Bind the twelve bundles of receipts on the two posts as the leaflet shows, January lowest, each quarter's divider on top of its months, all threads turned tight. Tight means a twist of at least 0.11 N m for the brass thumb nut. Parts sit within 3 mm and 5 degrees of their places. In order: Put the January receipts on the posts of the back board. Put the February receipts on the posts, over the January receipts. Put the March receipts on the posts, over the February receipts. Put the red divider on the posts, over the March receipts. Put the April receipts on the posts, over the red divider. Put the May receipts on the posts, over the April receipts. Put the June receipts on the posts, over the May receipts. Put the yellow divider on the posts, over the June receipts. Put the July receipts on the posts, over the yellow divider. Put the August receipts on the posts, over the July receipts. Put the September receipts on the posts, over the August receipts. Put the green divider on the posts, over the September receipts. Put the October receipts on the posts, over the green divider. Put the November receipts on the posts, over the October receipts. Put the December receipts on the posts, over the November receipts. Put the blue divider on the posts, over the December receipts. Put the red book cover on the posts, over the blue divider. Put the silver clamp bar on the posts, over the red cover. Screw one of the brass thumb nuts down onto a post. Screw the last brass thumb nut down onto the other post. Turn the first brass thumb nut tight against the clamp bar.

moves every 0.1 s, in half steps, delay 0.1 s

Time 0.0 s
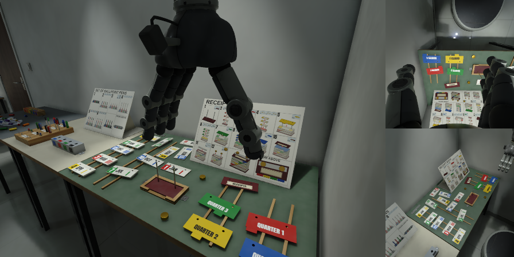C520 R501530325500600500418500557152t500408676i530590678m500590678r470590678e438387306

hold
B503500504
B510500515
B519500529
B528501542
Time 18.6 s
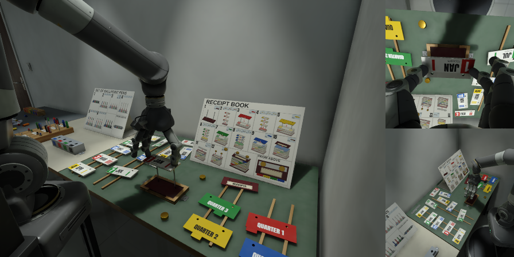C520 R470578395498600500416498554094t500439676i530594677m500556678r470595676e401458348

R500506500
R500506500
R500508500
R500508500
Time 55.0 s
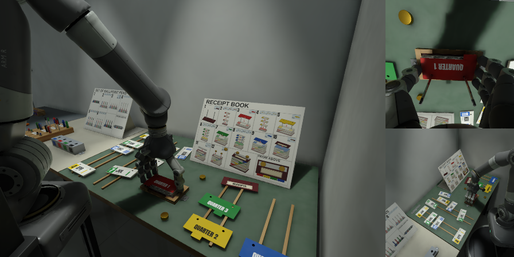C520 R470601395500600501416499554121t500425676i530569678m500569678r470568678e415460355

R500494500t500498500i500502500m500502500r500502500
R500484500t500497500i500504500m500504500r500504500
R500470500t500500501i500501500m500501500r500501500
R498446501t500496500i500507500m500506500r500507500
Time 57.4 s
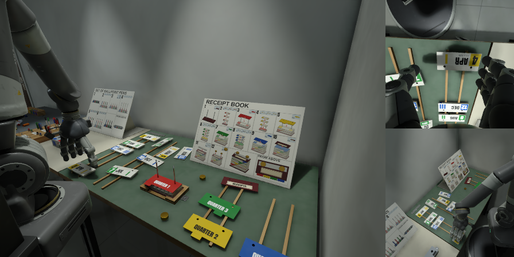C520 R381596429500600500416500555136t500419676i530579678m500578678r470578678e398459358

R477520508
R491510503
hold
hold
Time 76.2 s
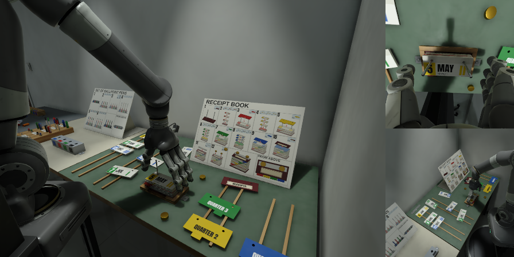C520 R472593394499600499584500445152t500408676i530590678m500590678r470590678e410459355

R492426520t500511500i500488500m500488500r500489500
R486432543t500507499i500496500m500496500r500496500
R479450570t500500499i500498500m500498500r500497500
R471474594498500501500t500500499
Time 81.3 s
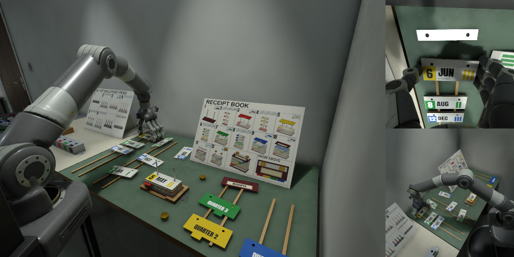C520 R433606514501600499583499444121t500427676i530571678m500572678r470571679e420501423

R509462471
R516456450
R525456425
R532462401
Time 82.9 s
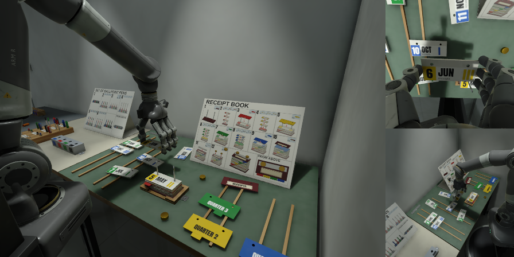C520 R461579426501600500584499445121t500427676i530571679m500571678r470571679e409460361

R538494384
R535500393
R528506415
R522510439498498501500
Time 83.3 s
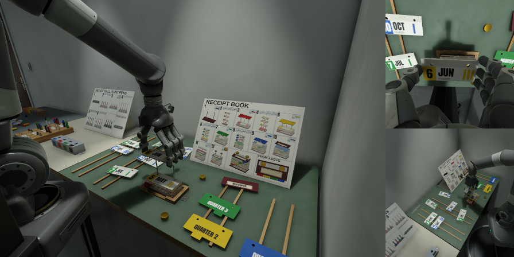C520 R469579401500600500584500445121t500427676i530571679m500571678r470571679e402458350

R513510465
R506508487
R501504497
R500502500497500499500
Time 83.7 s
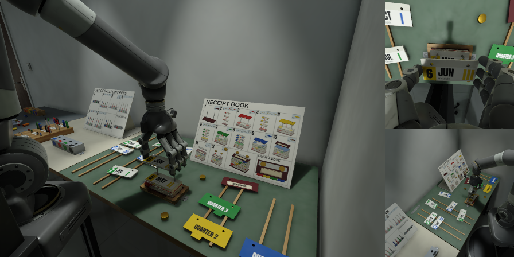C520 R471581395500600500584500446121t500427676i530571679m500571678r470571679e402458349

R500500500
hold
hold
R500502500
R500504500500502500500
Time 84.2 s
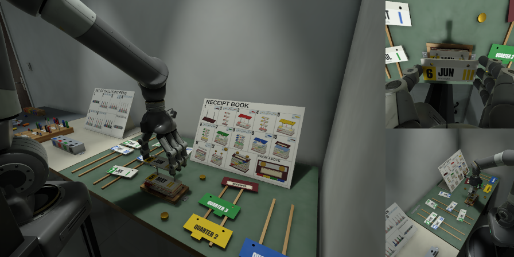C520 R471581395501600499584499446121t500427676i530571679m500571678r470571679e402458349

R499504498
R499506498
R500508500
R500508500
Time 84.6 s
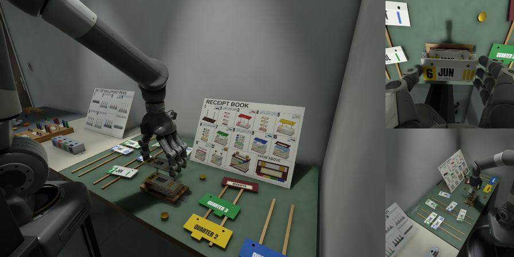C520 R471582395501600499584499445121t500427676i530571679m500571678r470571679e403458349

R500506500
R500506500
R500504500
hold
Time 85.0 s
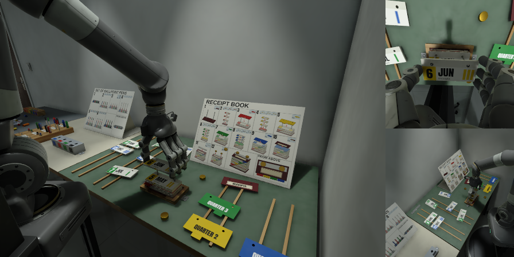C520 R471584395500600499584499445121t500427676i530571679m500571678r470571679e404458350

hold
R500518500
R500538500
R500554500
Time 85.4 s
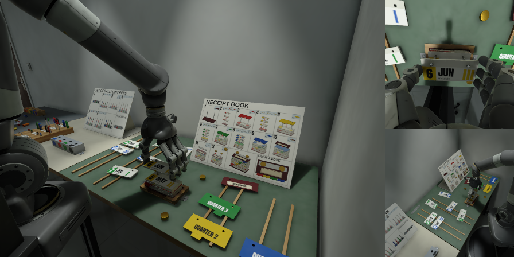C520 R471587394500600499584499445121t500427676i530571679m500571678r470571679e404458351

R500558500
R500544500
R500522500
hold
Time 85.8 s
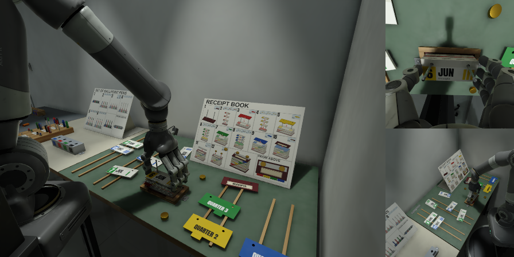C520 R471597395500600498584499445121t500427676i530571679m500571678r470571679e411459356

R499502498
hold
R500500500
hold
Rt500506501i500497500m500497500r500498500
Rt500502500i500499500m500499500r500499500
R500498500t500499500i500501500m500501500r500501500
Rt500498500i500502500m500502500r500502500
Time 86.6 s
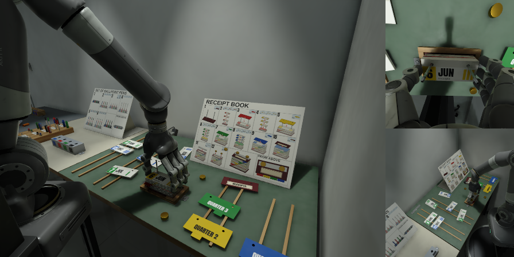C520 R471598394501600499584499445122t500427676i530572678m500572678r470572679e412459356

R500494500t500497500i500504500m500504500r500504500
R500484500t500496500i500505500m500504500r500505500
R500468500t500493500i500506500m500506500r500506500
R504446494
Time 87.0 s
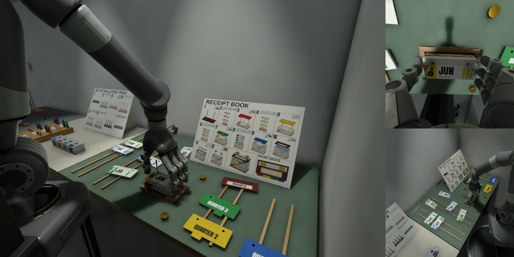C520 R471595394501600499584499445130t500423676i530576678m500576678r470576679e411459355

R512432485
R526434467i500501500
R542446446500498500500
R558472425
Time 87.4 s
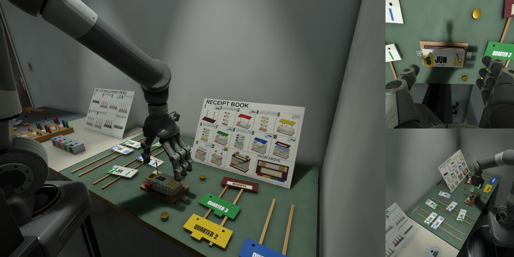C520 R475581389501600499584499445138t500418676i530580678m500580678r470579679e403458349

R569496409
R572520405
R571536408
R566552412
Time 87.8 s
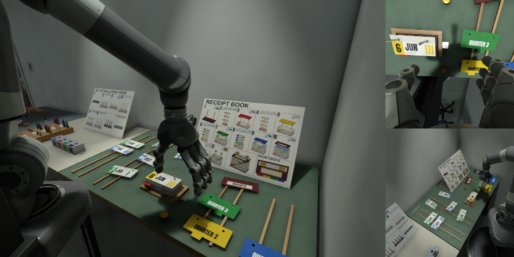C520 R490582369500600500584500446138t500418676i530580678m500580678r470579679e408458349

R560562420e577518512
R549564435
R537556450
R521540471
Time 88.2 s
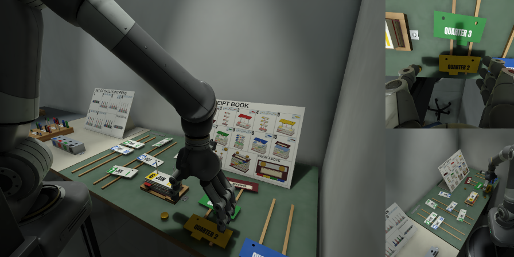C520 R502595353500600500584500446138t500418676i530580678m500580678r470579679e424462352

R510524486
R503512497
R500504500499498498500
R501500502
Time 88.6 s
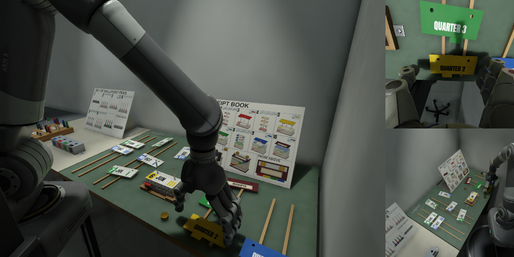C520 R504600350501600499584499446138t500418676i530580678m500580678r470579679e431464353

hold
hold
hold
R501504497t500502500r500501500
R505510496500502500500t500505501i500499500m500498500r500499500
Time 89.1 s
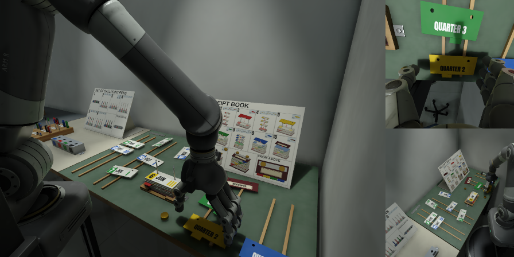C520 R505600350501600499585499447138t500418676i530580678m500580678r470579679e431464353

R507520495t500504500i500497500m500497500r500498500
R507528495t500501500i500499500m500499500r500500499
R506528498t500503500i500498500m500499500r500499500
R502522499t500498500i500501500r500501500
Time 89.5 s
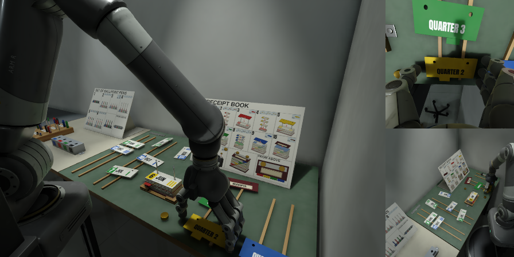C520 R506605349501600499584499446133t500422676i530578678m500577678r470578678e435466354

R500510500t500502500i500499500m500498500r500498500
Rt500499500i500499500m500499500
Rt500501500i500499500r500499500
Rt500503500i500498500m500499500r500499500
Rt500505500i500498500m500498500r500499500
Ri500498500r500498500
Rt500504500i500498500m500498500r500498500
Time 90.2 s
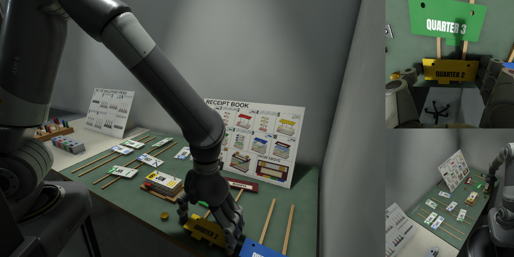C520 R506607349501600499584499446127t500424676i530575678m500575678r470576678e437467354

Rt500504500i500498500m500498500r500498500
Ri500498500m500498500r500498500
Ri500498500m500497500r500498500
Rt500503500i500498500r500498500
Ri500497500r500498500
Rt500504500m500497500r500498500
Rt500504501r500498501
Rt500505501m500497501
Rr500497501
R498500501i500497501m500496501r500497500
R498488501
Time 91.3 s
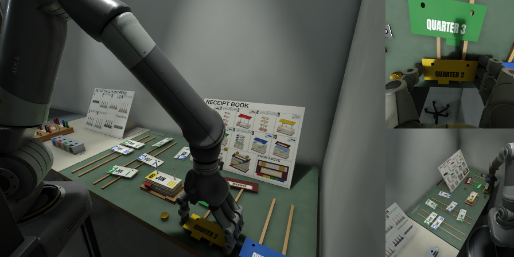C520 R506607349501600499584499446121t500428676i530572678m500572678r470572679e437467354

R495472504
R487454517
R478438532
R463430550500500500500
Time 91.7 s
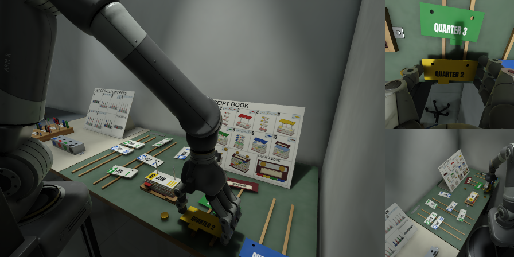C520 R504599352501600499584498446121t500428676i530571679m500572678r470572678e431464354

R451428563
R442432575
R439442582
R434458586
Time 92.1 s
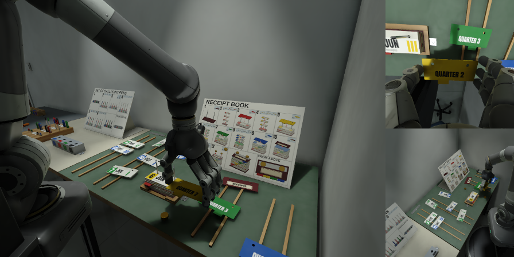C520 R493583366502600499584498446121t500428676i530571679m500572678r470572678e413459351

R433472589
R433488589
R437500585501500504500
R448508568
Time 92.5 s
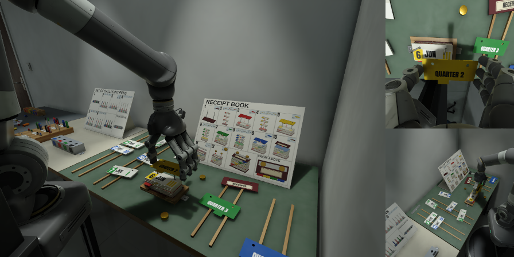C520 R478578386502600499584498446121t500428676i530571679m500572678r470572678e402458347

R464510547
R480510527501500502500
R493510511
R499506503
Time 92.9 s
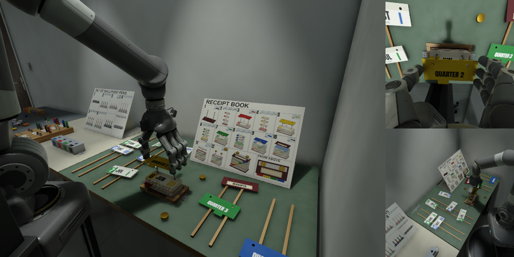C520 R471580395501600498584498446121t500428676i530571679m500572678r470572678e402458348

hold
hold
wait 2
R499502498502500499500
R499502498504500499500
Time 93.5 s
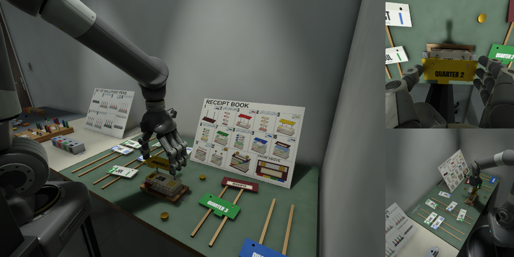C520 R471581395500600499584499446121t500428676i530571679m500572678r470572678e402458349

R499504498
R500506500
R500508500
R500508500
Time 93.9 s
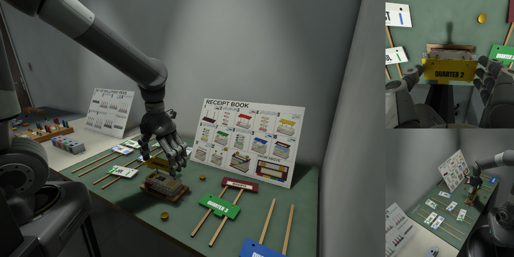C520 R471582395501600501584499446121t500428676i530571679m500572678r470572678e402458348

R500508500
R500508500
hold
hold
